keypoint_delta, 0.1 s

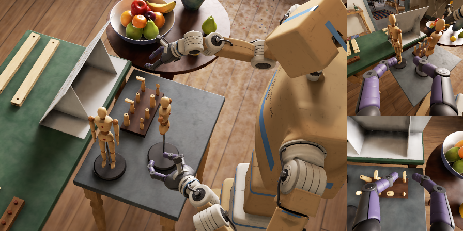R -45 1500 1291, -66 71 24, 34 0 94, 28, tips 0 -23 146, 0 22 146. L -1 1360 776, -52 40 75, 82 0 57, 33, tips 0 25 146, 0 -25 146. Base. Camera 2464, 2 82 57, 100 -3 0

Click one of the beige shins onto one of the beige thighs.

R500519499498499497501499505i500501500 L500518500503499503495499498t500500500i500500500 B500500500
